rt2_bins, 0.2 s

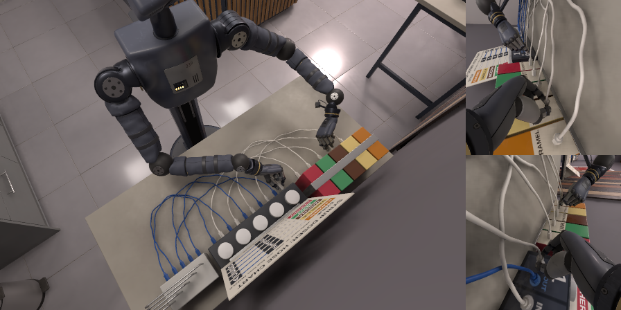R 573 152 916, 80 7 -60, -9 100 0, 3, tips 16 34 124, 16 59 125, 7 45 63, -10 43 56, -22 42 51. L 545 449 916, 76 7 -64, -9 100 0, 3, tips 16 -35 124, 15 -61 126, 7 -45 63, -10 -43 56, -22 -42 51. Base. Camera 718 -151 1937, -34 18 -92, 52 85 -2

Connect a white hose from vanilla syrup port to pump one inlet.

0 133 127 127 128 128 128 255 129 134 125 130 121 125 128 128 128 128 128 128 128 128 128 132 130 128 128 128 128 255 129 119 124 130 138 124 128 128 128 128 128 128 128 128 128 128 128 128
